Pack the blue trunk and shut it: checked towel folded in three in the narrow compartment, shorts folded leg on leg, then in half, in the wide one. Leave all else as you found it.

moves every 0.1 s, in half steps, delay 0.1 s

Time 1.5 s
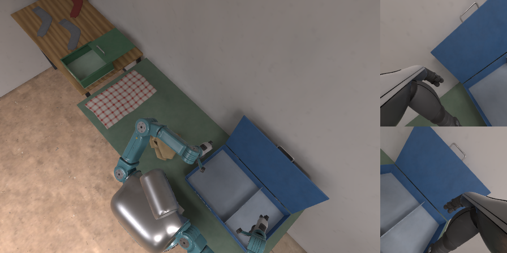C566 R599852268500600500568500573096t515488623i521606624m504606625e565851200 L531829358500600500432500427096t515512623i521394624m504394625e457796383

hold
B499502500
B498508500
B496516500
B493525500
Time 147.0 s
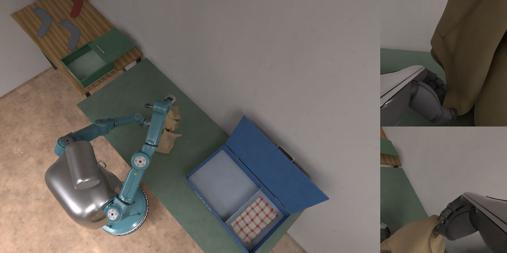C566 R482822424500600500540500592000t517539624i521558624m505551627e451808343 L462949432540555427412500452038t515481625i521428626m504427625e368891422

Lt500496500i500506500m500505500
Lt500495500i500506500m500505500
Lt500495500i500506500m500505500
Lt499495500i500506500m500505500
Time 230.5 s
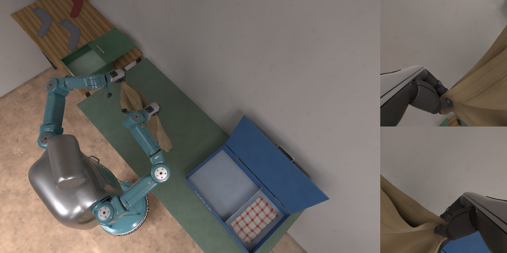C566 R465811410515597521570474567000t515537625i521551626m508550625e476799326 L414811462504595532430526433000t515462625i522451625m504454625e330804442

hold
hold
hold
hold
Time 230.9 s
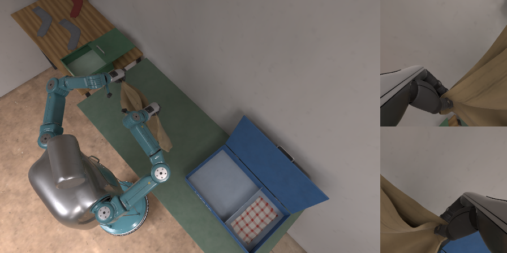C566 R465811410515597521570474567000t515537625i521551626m508550625e476799326 L414811462504595532430526433000t515462625i522451625m504454625e330804442

hold
hold
hold
hold
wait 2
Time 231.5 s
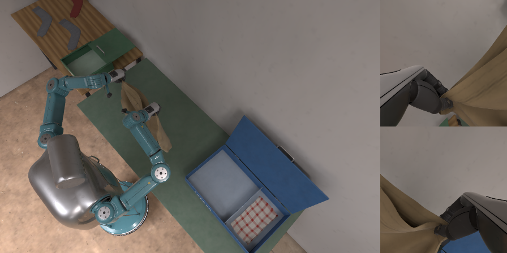C566 R465811410515597521570474567000t515537625i521551626m508550625e476799326 L414811462504595532430526433000t515462625i522451625m504454625e330804442

hold
hold
hold
hold
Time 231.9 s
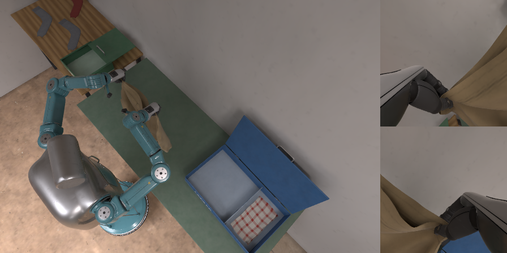C566 R465811410515597521570474567000t515537625i521551626m508550625e476799326 L414811462504595532430526433000t515462625i522451625m504454625e330804442

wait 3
B503507500
B509518500
B515531499
B520542499
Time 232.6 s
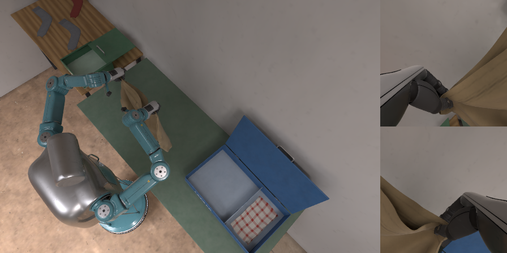C566 R463811417515596522570474567000t515537625i521551626m508550625e474799333 L412811469504594533430526433000t515462625i522451625m504454625e328804449

B523549499
B525553499
B526553499
B524550500
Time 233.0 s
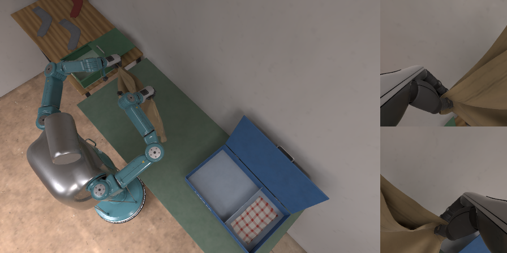C566 R454811441515597521570474567000t515537625i521551626m508550625e466799357 L404811494504595532430526433000t515462625i522451625m504454625e320804473

B521543500
B516534499
B511523499
B505510500
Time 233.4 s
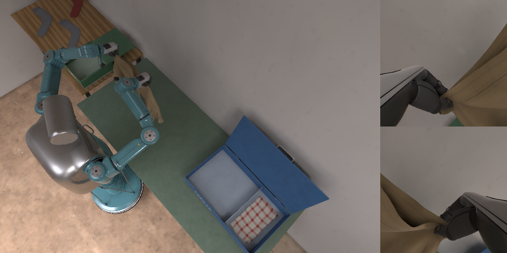C566 R449811459515597521570475567000t515537625i521551626m508550625e460799373 L398811511504595532430525433000t515462625i522451625m504454625e315804490

hold
hold
hold
hold
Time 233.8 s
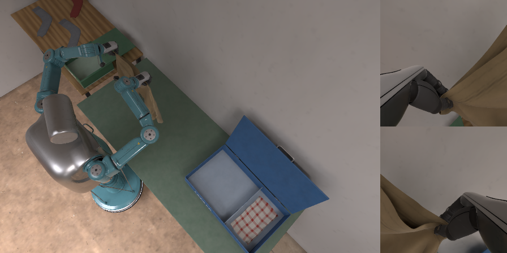C566 R449811458515597521570474567000t515537625i521551626m508550625e460799373 L399811510504595532430526434000t515462625i522451625m504454625e315804490

hold
hold
hold
hold
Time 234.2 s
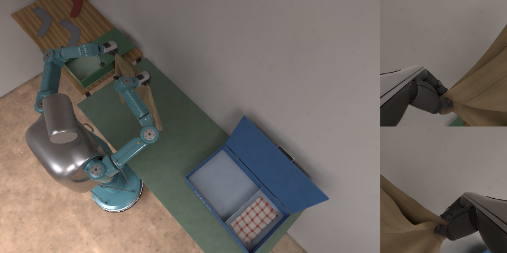C566 R449811458515597521570474567000t515537625i521551626m508550625e460799374 L399811510504595532430526433000t515462625i522451625m504454625e315804490

hold
hold
hold
hold
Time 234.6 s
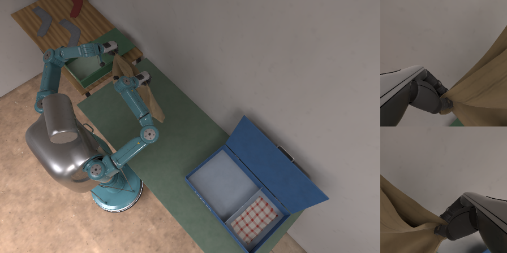C566 R449811459515597521570474567000t515537625i521551626m508550625e460799374 L399811511504595532430526433000t515462625i522451625m504454625e315804490

hold
hold
hold
hold
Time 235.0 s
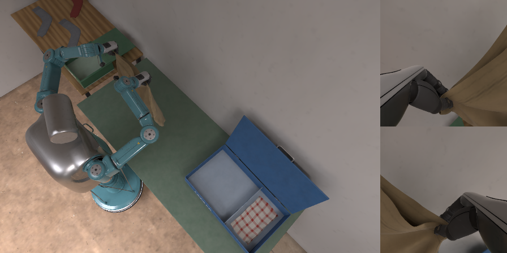C566 R449811459515597521570474567000t515537625i521551626m508550625e460799374 L399811511504595532430526433000t515462625i522451625m504454625e315804490

hold
hold
R502500501 L502498501
R512502503501500498500 L510502503501500498500
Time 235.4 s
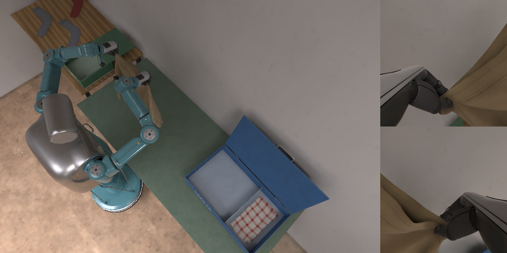C566 R449811459515597521570474567000t515537625i521551626m508550625e460799374 L399811511504595532430526433000t515462625i522451625m504454625e315804490

R524506507505500496500 L522504506505500496500
R536508510506500494500 L536508510506500494500
R545510510507500492500 L547510514507500492500
R550512514507500492500 L548512517508500491500
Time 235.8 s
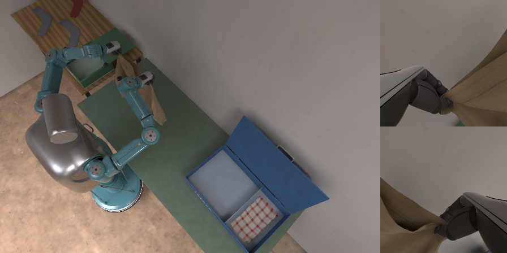C566 R456813461519595525569469566000t515537625i521551626m508550625e462801371 L406813513508593536431531435000t515462625i522451625m504454625e319806491

R552512515509500493500 L548512517508500491500
R550510514510500492500 L547512514508500491500
R550510514508500491500 L549510515508500491500
R550510514508500491500 L549510515508500491500
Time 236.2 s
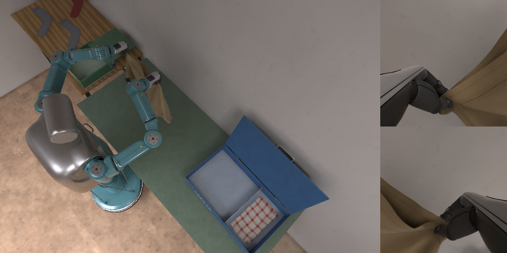C566 R468815464524592530567462564000t515537625i521551626m508550625e465805369 L416815517514590541433539436000t515462625i522451625m504454625e326808490

R550512514510500492500 L548510517508502491500
R548512513509500493500e509512489 L546510516508502491500
R547510514507500492500e506508490 L546512516507500492500e531506495
R549510515508500491500e505510491 L547512514507500492500e529504494
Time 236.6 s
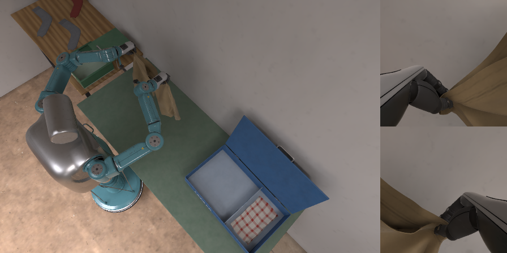C566 R478818467529589535564455562000t515537625i521551626m508550625e466808367 L427818520519587545435545439000t515462625i522451625m504454625e333811489

R550510514510500492500 L549508515508500491500e527506493
R551514512510500492500 L547514514508500491500
R550510514508500491500 L548510517508500491500
R549512515507500492500 L548512517508500491500
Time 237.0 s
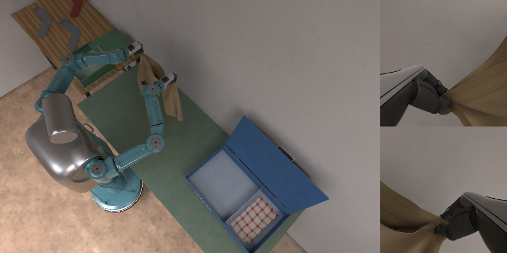C566 R490820470535585540561447558000t515537625i521551626m508550625e467811365 L438820524524584549438553441000t515462625i522451625m504454625e340812488

R547512514509498493500 L548512517508500491500
R548510513510498492500 L547510514508500491500
R550510514508500491500 L547510514508500491500
R549512515508500491500 L547512514508500491500
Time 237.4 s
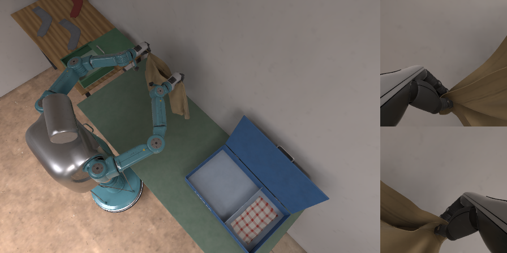C566 R501822473539580545558440556000t515537625i521551626m508550625e467814366 L448822527530579554442559444000t515462625i522451625m504454625e348815484

R549512515510500492500 L548512517508502491500
R550512514510500492500 L548512517508500491500
R550510514508500491500 L546510516510500492500
R546508513507500492500 L546510513510500492500
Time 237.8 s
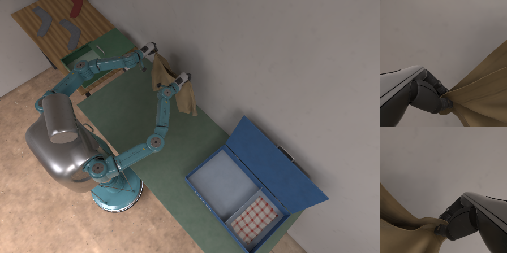C566 R512825477544575550554434552000t515537625i521551626m508550625e465817368 L459825531534574558446566448000t515462625i522451625m504454625e357817480

R542508511509500493500 L540510515507500492500
R532508509506500494500 L531508511504500493500
R522506506505500496500 L522504506503500495500
R511500502 L511500502
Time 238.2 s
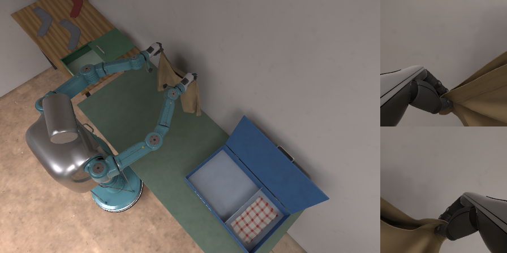C566 R519827479547571553551430550000t515537625i521551626m508550625e463818372 L466827533538570560449570450000t515462625i522451625m504454625e365818474

hold
R500498500
hold
hold
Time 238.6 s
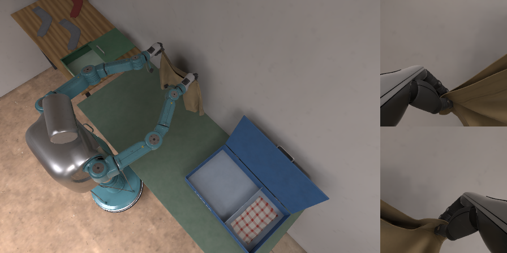C566 R519827479547571553551429549000t515537625i521551626m508550625e463818372 L467826533538570561449570451000t515462625i522451625m504454625e365818474

L500500500
hold
R499498497
Re504492498
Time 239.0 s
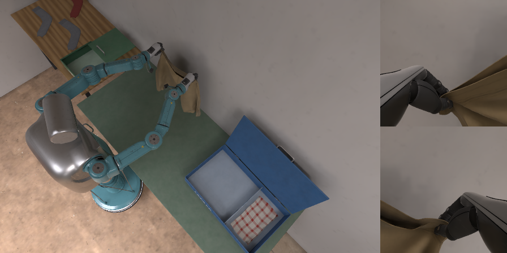C566 R519827479547571553551429549000t515537625i521551626m508550625e463818372 L467827533538570561449570451000t515462625i522451625m504454625e365818474

hold
hold
hold
hold
